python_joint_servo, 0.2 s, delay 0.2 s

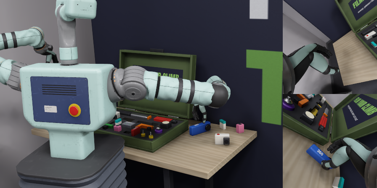R joints 35 73 -37 86 120 -62 -29, 499 -375 66, 0 0 -100, 63 78 0, 37, tips 13 15 104, 18 64 105, 4 65 105. L joints 76 104 -52 131 108 -81 76, 415 312 311, 0 0 -100, -100 0 0, 44, tips 13 -11 105, 18 -68 106, 3 -68 106. Torso joints 282. Base. Camera -1389 -787 780, 90 33 -29, 32 -94 -6
right.servo_j([0.613, 1.270, -0.641, 1.497, 2.092, -1.084, -0.504])
right.gripper.move(0.037)
right.move_thumb(0.013, 0.015, 0.104)
right.move_index(0.018, 0.064, 0.105)
right.move_middle(0.004, 0.065, 0.105)
left.servo_j([1.333, 1.816, -0.915, 2.278, 1.891, -1.417, 1.328])
left.gripper.move(0.044)
left.move_thumb(0.013, -0.011, 0.105)
left.move_index(0.018, -0.068, 0.106)
left.move_middle(0.003, -0.068, 0.106)
torso.move(0.282)
base.move(0.000, 0.000, 0.000)

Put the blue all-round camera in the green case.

right.servo_j([0.610, 1.262, -0.643, 1.493, 2.080, -1.077, -0.507])
right.move_thumb(0.013, 0.014, 0.104)
left.servo_j([1.333, 1.815, -0.915, 2.277, 1.891, -1.418, 1.328])
left.move_index(0.018, -0.067, 0.106)
left.move_middle(0.004, -0.067, 0.106)
